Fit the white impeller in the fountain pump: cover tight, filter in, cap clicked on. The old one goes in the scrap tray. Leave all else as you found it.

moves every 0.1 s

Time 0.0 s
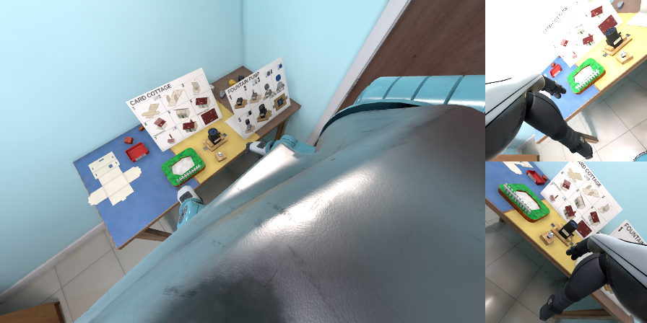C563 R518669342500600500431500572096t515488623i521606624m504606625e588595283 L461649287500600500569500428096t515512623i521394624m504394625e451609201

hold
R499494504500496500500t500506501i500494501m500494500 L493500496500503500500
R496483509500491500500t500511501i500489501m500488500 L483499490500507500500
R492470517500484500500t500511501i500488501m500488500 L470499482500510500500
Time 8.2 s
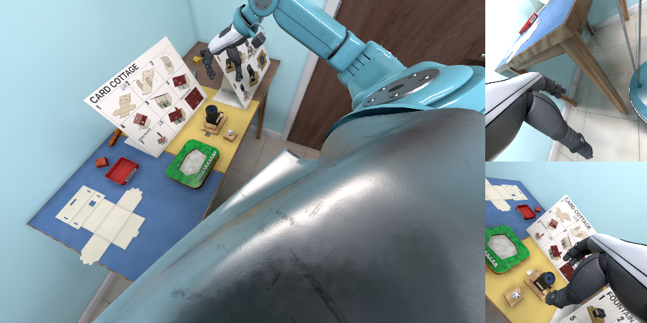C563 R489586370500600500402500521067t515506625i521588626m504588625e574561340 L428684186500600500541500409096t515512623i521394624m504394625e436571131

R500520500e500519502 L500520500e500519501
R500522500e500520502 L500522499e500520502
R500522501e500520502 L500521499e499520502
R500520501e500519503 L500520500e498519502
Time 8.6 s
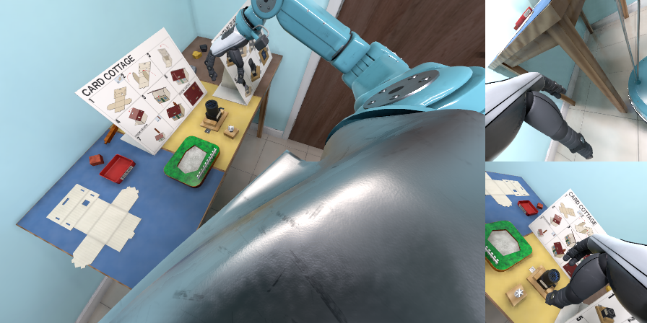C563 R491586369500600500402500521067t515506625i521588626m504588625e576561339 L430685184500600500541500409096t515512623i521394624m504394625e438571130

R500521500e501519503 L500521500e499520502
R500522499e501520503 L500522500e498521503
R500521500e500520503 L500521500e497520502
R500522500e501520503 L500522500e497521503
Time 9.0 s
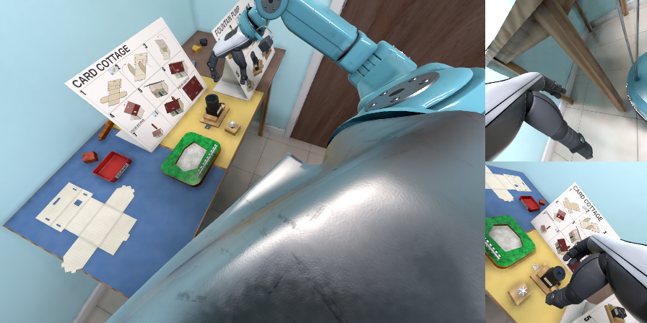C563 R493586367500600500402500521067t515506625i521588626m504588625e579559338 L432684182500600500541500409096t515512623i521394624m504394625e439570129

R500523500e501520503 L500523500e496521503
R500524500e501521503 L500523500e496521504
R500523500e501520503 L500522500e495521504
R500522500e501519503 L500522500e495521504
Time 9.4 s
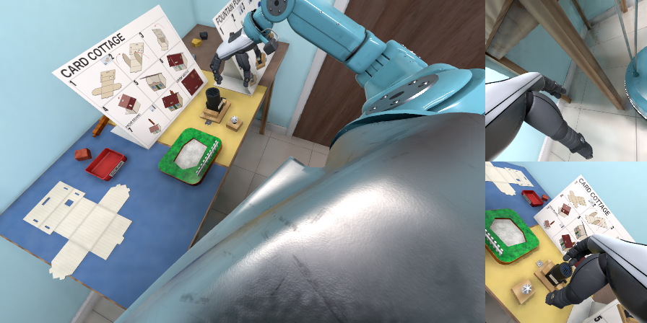C563 R495586364500600500402500521067t515506625i521588626m504588625e582560336 L434684179500600500541500409096t515512623i521394624m504394625e439570128

R500522500e501519503 L500523500e495521504
R500522500e501519503 L500523500e494521505
R500522500e502517503 L500522500e494521505
R500521500e502516503 L500521500e494519504
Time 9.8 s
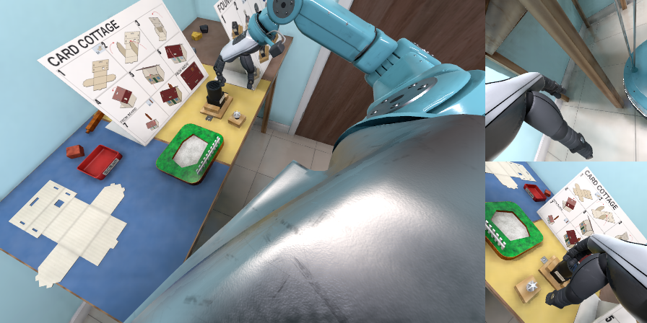C563 R498585361500600500402500521067t515506625i521588626m504588625e586556334 L437684176500600500541500409096t515512623i521394624m504394625e440568127

R500520500e502516503 L500520500e494519504
R501517500e502515503 L500518501e493517504
R501515499e502513503 L500515501e492515503
R500511500e502508503 L499511501e493511503
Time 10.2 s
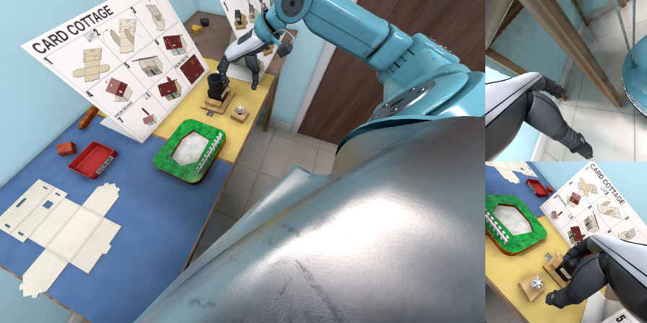C563 R501583358500600500402500521067t515506625i521588626m504588625e590554332 L440682173500600500541500409096t515512623i521394624m504394625e440567125

R500507500e501504502 L499508500e495508503
R500503500 L500505500e497504502
hold
hold
hold
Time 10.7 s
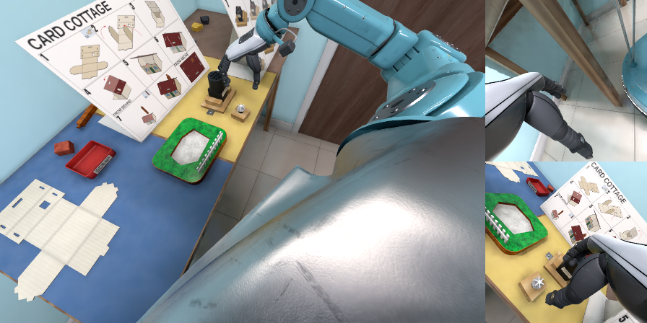C563 R501583357500600500402500521067t515506625i521588626m504588625e591553332 L440682173500600500541500409096t515512623i521394624m504394625e439567125

R493498509500499500500
R484495518
R473489524500507500500
R466484525500519500500
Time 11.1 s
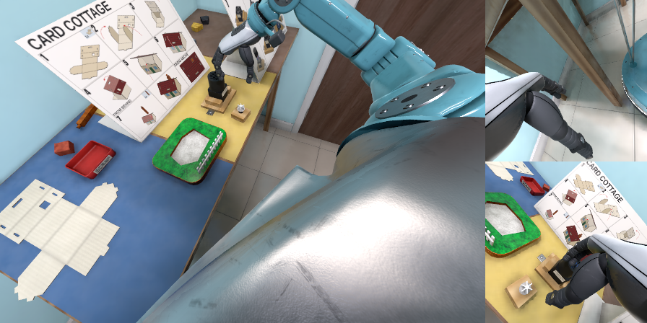C563 R495580364500600499403500523067t515506625i521588626m504588625e581558336 L441682173500600500541500409096t515512623i521394624m504394625e439567125

R464483527501528500500
R466487529501532500500
R472495528501530500500
R478504523501524500500
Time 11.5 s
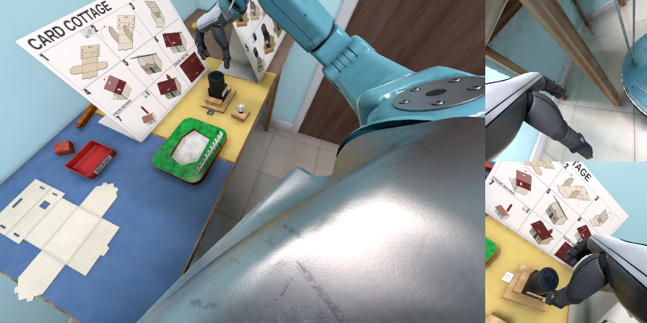C563 R483575374500600499418501557067t515506625i521588626m504588625e562561342 L441682173500600500541500409096t515512623i521394624m504394625e439567125

R488513514501516500500 L500500500
R496518506501508500500
R500514502
R500506500500501500500
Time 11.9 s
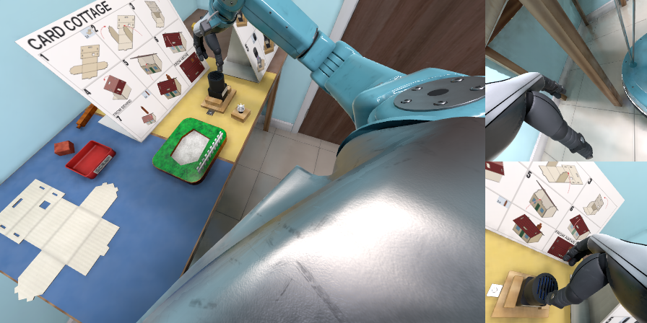C563 R478581379501600500431501572067t515506625i521588626m504588625e558563342 L440682173500600500541500409096t515512623i521394624m504394625e439567125

hold
hold
R504508493
R507516486
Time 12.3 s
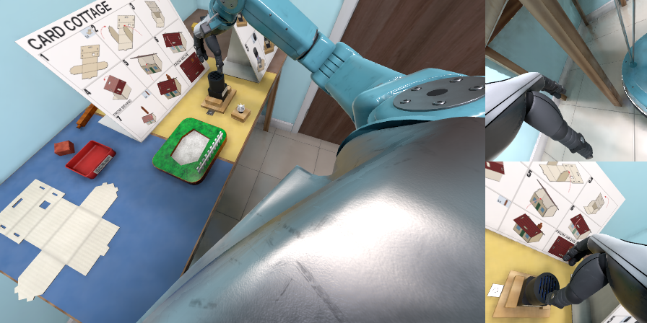C563 R479582378501600500431501572067t515506625i521588626m504588625e559564341 L441682173500600500541500409096t515512623i521394624m504394625e439567125

R507522488
R504523494
R501521498
R500516499
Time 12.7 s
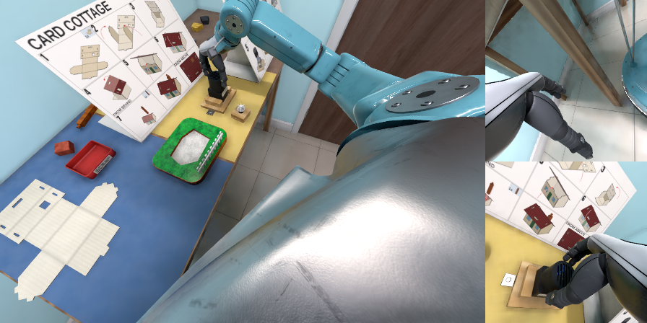C563 R481590374501600500431501572067t515506625i521588626m504588625e563567339 L441682173500600500541500409096t515512623i521394624m504394625e439567125

R500509500
hold
hold
hold
Rt500502500i500497500m500495500
